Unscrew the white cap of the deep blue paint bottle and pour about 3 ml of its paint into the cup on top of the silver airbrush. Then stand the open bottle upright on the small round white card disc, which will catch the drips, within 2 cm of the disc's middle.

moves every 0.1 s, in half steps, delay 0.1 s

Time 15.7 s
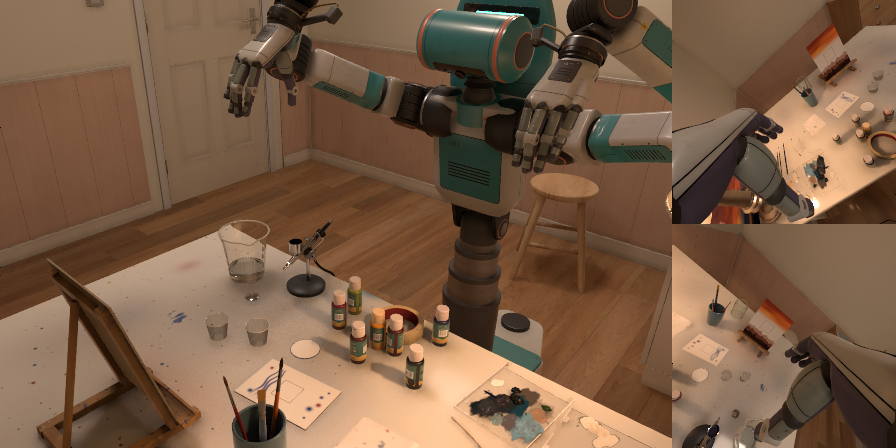C526 R472563502500600500432500426093t515490622i521603619m504605623r487605619l472601598e475556591 L577568454500600500568500574093t515510622i521397619m504395623r487394619l472398598e661568473

hold
Lm500501500
Li498500500m500515501r500508502l500502501
Li496500500m500539494r500536501l501519507
Li495500500m501558477r501558485l504543503
Lm502552466r503562465l509561482
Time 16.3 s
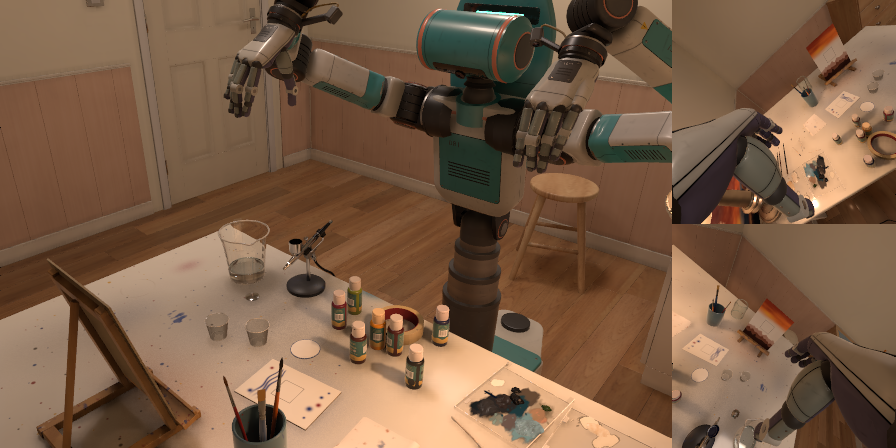C526 R472563502500600500432500426093t515490622i521603619m504605623r487605619l472601598e475556591 L577568454500600500568500574086t515510622i519397619m504421622r487415622l472409603e661568473

Lm502531470r504540461l509550468
Li499500500r503518471l507527470
Lm501504493r501503489l503508483
Lr500502494
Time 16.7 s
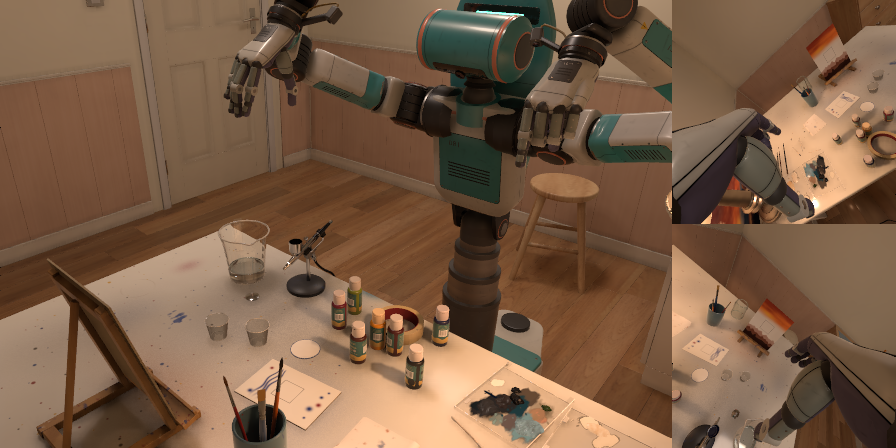C526 R472563502500600500432500426093t515490622i521603619m504605623r487605619l472601598e475556591 L577568454500600500568500574065t515510622i516397619m506463589r491468582l481466575e661568473

R502500500498500498500t500504500i500497501m500496500r500496500l500498501 L498504502t500496500i500503501l501501497
R504502498498500496500t500507500i500494502m500493500r500493500l500495503 L494510504t500492500i500506502r500501497
R508508494496498494500t500510500i500491503m500490500r500490500l500493504 L486520509502498502500t500490500i500509503
R512512491492496490500t500511500i500490503m500489500r500490500l500494503 L477532513502496504500t500489500i499510503
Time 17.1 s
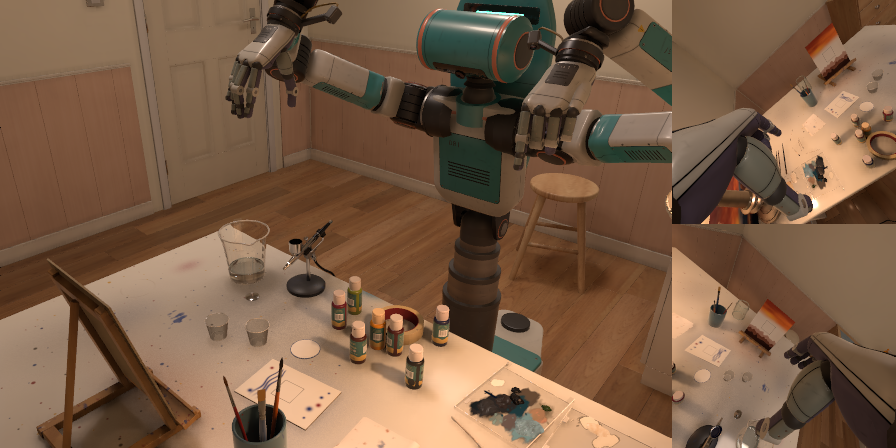C526 R473563502502600499433501426090t515495622i521599620m504600623r488600620l472598600e475557591 L576570455500600500567500574057t515505622i516401620m507464587r491469579l481468571e661568473

R515514489491496488500t500511500i500489502m500489500r500489500l501493503 L469548517502496506500t500489500i499511502
R519518485489496483500t500511500i500489501m500489500r500489500l501492503 L463562518504496506500t500489500i500511502
R523520483487496481500t500510500i500489501m500489500r500489500l501491503 L465572518508496508500t500490500i500511501
R523524481485494479500t500507500m500495500r500491500l500490503 L467580517510500510500t500492500i500506501
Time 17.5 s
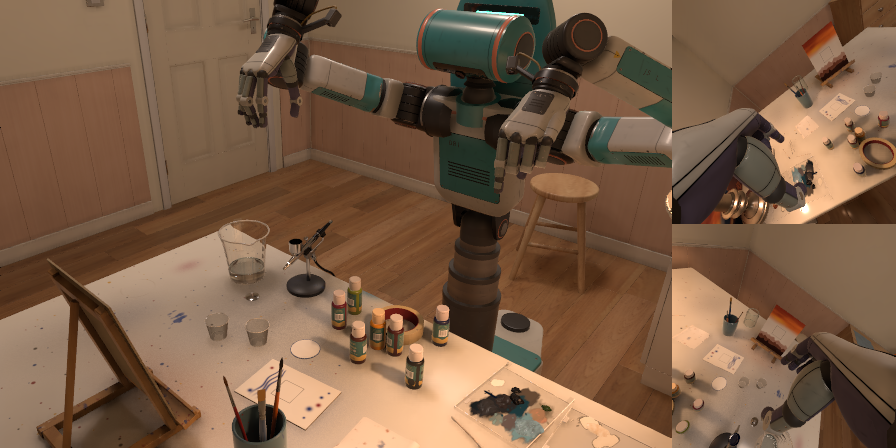C526 R477567498513599491435502424063t515508622i521586623m504587623r488587620l472589604e473561591 L568582458495600503565501576038t515492622i515414623m507464587r491469579l481468571e661571472

R525524481483494479500t500506500i500495500m500495500r500496500l500498501 L471586515510504510500t500494500i500505500
R523526481485494479500t500498500i500499500m500499500r500497500l500498501 L475590513511506513500t500496500i500505500
R525524479485494479500t501508499i500493500m500495499l500498500 L479590511513506513500t500496500i500504500e526528509
R525524479485494477500t500497500i499500500m500498500l500497501 L482592509513508513500t500501500i500504500m500500499r500500499e524530507
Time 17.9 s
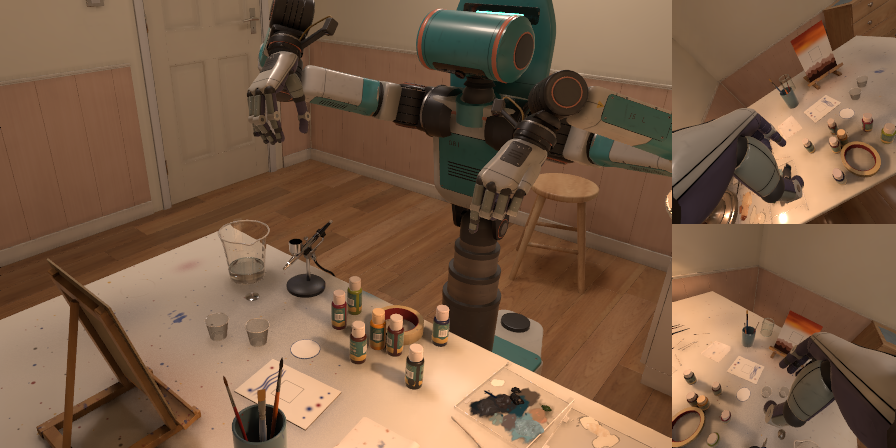C526 R482573493529594481439503421053t515513622i521580623m504581623r488580620l472584606e470569592 L562602462487599512567500574026t515484622i515421623m507464587r491469579l481468571e663578472

R525524481483494477500t500501500i500499500 L482590509511508515500t501489498i501515499m500501497r500501496l501500498e520532507
R523526481483496479500t499499500i500502500 L482592509511508513500t500501500i500501500m499500500r500500499l501500500
R523524481485496481500 L484588509511508513500t500501500i499500500m500500501
R521524481487494481500 L486584507510506510500t499504500i499492500
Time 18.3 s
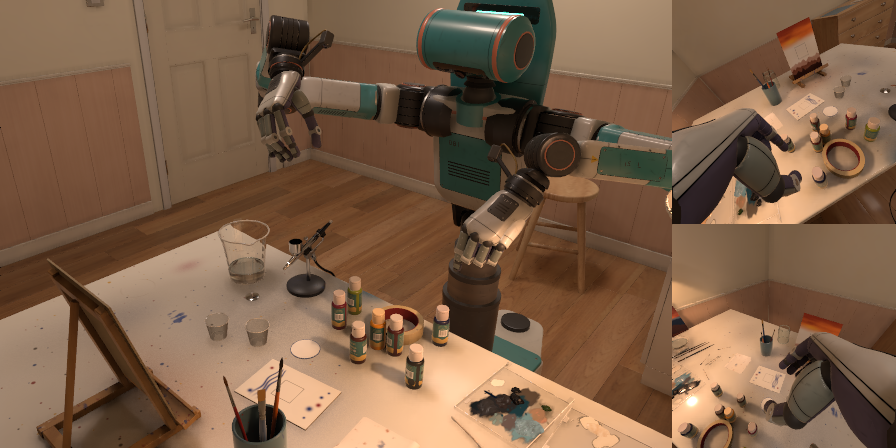C526 R488578488545585471443502418049t515515622i521579623m504579623r488579620l472581607e468577594 L557622464479595522572500570018t516480622i516429623m506464586r491469577l482468569e667585473

R519520483489494483500t500501500 L490572504508504508500t500501500
R517516487491496486500 L492556504504504506500
R514512491492498490500 L496540504502502502500
R508510494494498492500 L500524502
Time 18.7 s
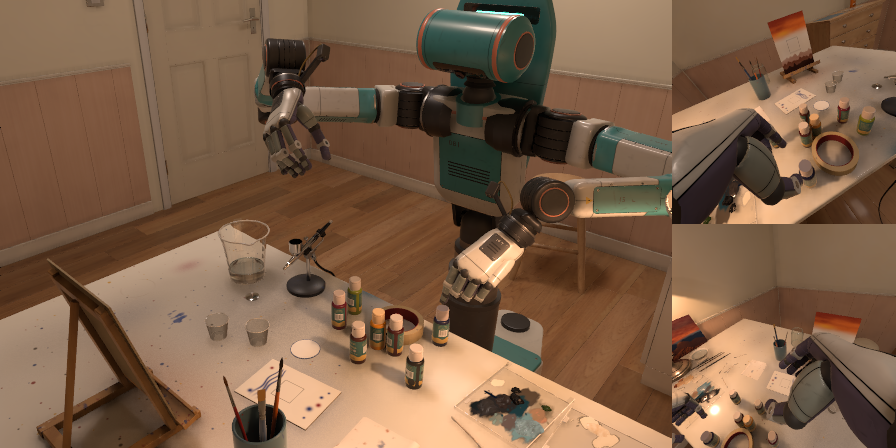C526 R493582485556576467446502416048t515516622i521579623m504579623r488579620l472581607e467585594 L555637465475593528574500567023t515482622i515423623m507464587r491469578l482468570e668589473

R504504498e498504508 L500510500
R502500500498500498500
R502498500
hold
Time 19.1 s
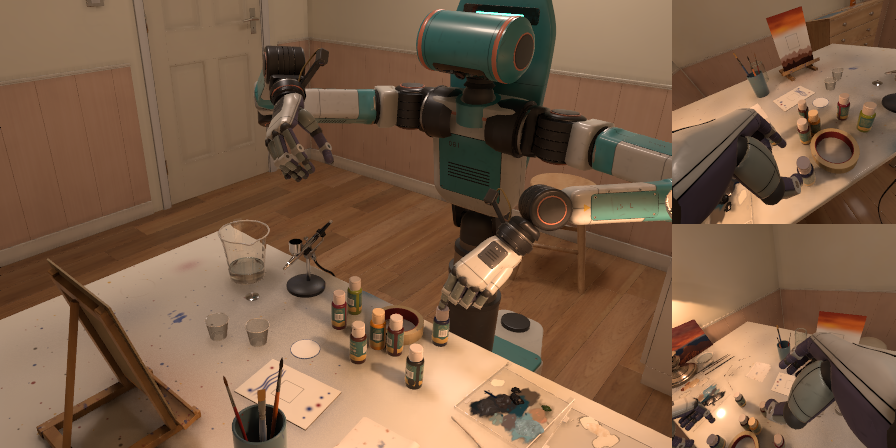C526 R494583484558573465447502415048t515516622i521579623m504579623r488579620l472581607e466586594 L554640465475593528574500567023t515482622i515423623m507464587r491469578l482468570e667591473

Lt500499500
L500502500502500502500t500496500i500504500
L500504500504500504500t500495500i500505500
L502506502510500508500
L500510504515500515500t500499500i500500501
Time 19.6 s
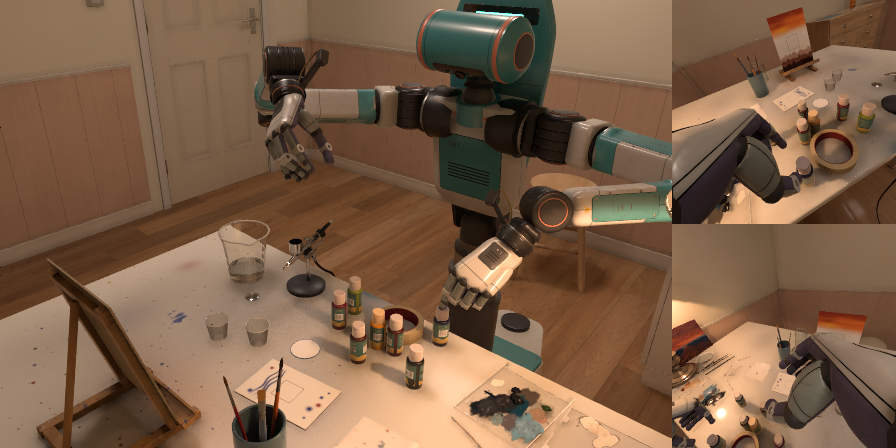C526 R494583484558573465447502415048t515516622i521579623m504579623r488579620l472581607e466586594 L554640465474592529574500567019t515479622i515426623m507464587r491469578l482468570e668591473

L500516504519500519500t500495499i500504500m500500498r500501498l500500499
L500520504523500521500t499500500i500501500m500499500r500501500l500499501
L498520504525500523500t500499500r500500501
L498518506525500523500r500500501
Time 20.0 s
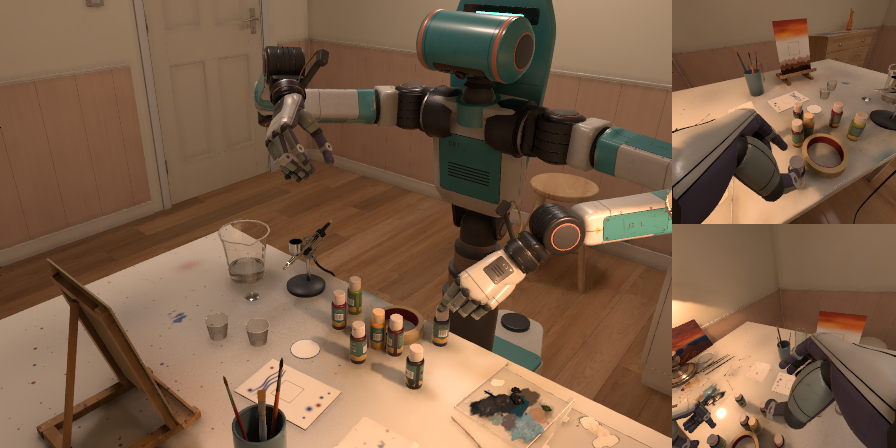C526 R494583484558573465447502415048t515516622i521579623m504579623r488579620l472581607e466586594 L554643467462582542574500567014t515476621i515429623m507464586r491469577l482468570e671593475

L500520506527500523500
L500520504527500523500r500500499
L498520504523500521500
L498516504519500519500
